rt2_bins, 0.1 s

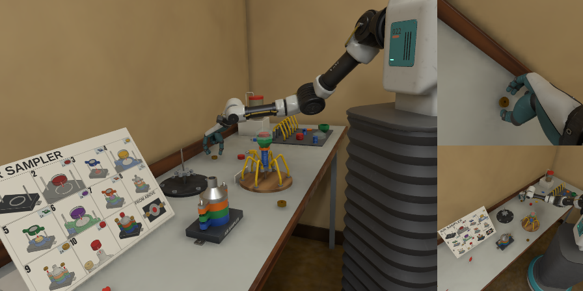R 460 -634 36, 0 1 -100, 77 -64 0, 44, tips 15 17 124, 24 77 126, 7 77 125, -10 40 66, -22 39 59. Base. Camera 696 728 461, -18 -94 -28, -98 21 -7

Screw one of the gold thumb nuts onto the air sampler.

0 127 128 123 128 128 128 137 128 128 128 128 128 128 128 128 128 128 128 128 128 128 128 128 128 128
